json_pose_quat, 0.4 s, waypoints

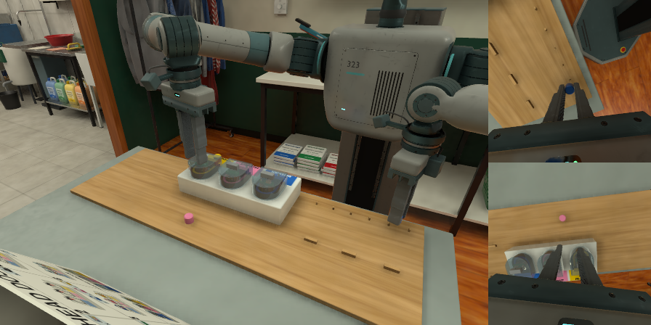R 563 -263 1004, -1 0 -100, -14 -99 0, 34. L 387 163 903, 0 0 -100, -99 16 0, 21. Camera 971 186 1327, -69 -52 -50, -59 81 -3
{"right": {"position": [0.563, -0.263, 1.004], "rotation": [0.000, -0.998, 0.070, 0.006], "gripper": 0.034}, "left": {"position": [0.387, 0.163, 0.903], "rotation": [0.001, -0.646, 0.763, -0.001], "gripper": 0.021}}

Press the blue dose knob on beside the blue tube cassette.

{"right": {"position": [0.631, -0.240, 0.914], "rotation": [0.001, -0.998, 0.070, -0.001]}, "left": {"position": [0.399, 0.063, 0.962], "rotation": [0.001, -0.497, 0.868, 0.000], "gripper": 0.012}}
